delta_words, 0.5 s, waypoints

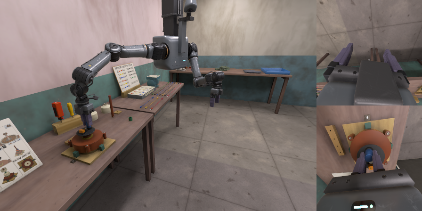R -427 414 760, 0 100 -1, 95 -1 -30, 22. L 424 426 1055, 0 100 0, -64 0 -76, 94. Base. Camera 1374, -1 38 93, 100 3 0

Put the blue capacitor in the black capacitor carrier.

R near 2 tipaway 0 open 14 L right 0 B500500500
